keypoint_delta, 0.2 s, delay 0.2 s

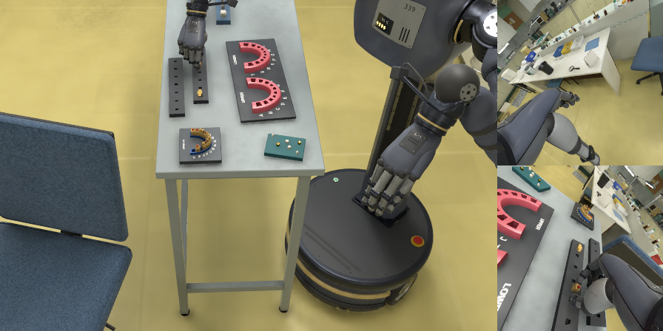R -116 1141 1416, 0 100 0, -17 0 -99, 12, tips 15 28 124, 15 66 125, 6 44 74, -10 40 66, -21 39 59. L 287 844 701, 0 100 0, 73 0 69, 96, tips 15 12 123, 21 -106 124, 4 -106 125, -13 -107 122, -28 -104 102. Base. Camera 1178, 2 75 66, 100 -3 0

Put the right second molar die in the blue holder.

R500502499499500501499500501t500500500i500500500m500500500r500500499l500500500 L500500500 B500500500
